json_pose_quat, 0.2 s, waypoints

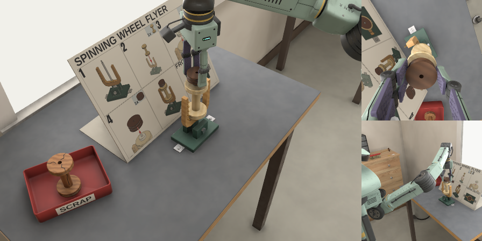R 767 -82 216, 0 0 -100, -83 55 0, 46. Base. Camera 409 510 763, 40 -58 -72, -83 -56 -1
{"arm": {"position": [0.767, -0.082, 0.216], "rotation": [0.002, 0.473, -0.881, 0.000], "gripper": 0.046}, "base": [0.000, 0.000, 0.000]}

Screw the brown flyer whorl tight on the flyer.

{"arm": {"position": [0.766, -0.081, 0.216], "rotation": [0.002, 0.415, -0.910, 0.000], "gripper": 0.040}}
